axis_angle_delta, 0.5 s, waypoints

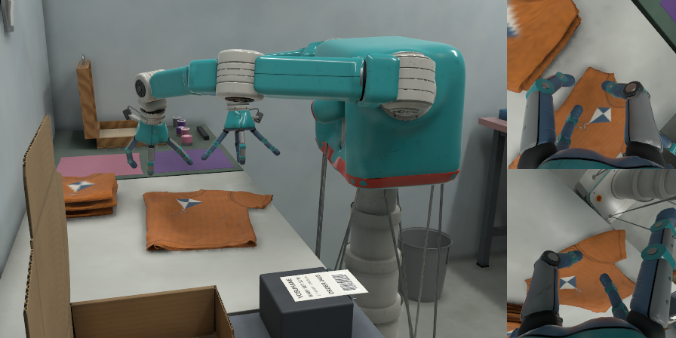R 333 -110 97, -3 20 -98, -4 98 20, 40, tips 0 -27 123, 96 0 109, 0 27 123, -95 0 110. L 561 -74 99, 10 -27 -96, 2 -96 28, 43, tips 0 28 123, 40 0 123, 0 -28 123, -96 0 108. Base. Camera 443 1283 484, -10 -95 -28, -99 10 0

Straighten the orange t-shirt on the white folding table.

right position: 2.7 -0.5 2.0; rotation: -0.23 0.10 -0.97 30.8; gripper: 4.0; thumb: 0.0 0.0 0.0; index: 0.0 0.0 0.0; middle: 0.0 0.0 0.0; ring: -0.1 0.0 -0.1
left position: -4.7 13.6 2.9; rotation: 0.31 -0.07 -0.95 31.6; gripper: 4.3; thumb: 0.0 0.0 0.0; index: 0.1 0.0 0.0; middle: 0.0 0.0 0.0; ring: 0.1 0.0 0.0
base: 0.0 0.0 0.0
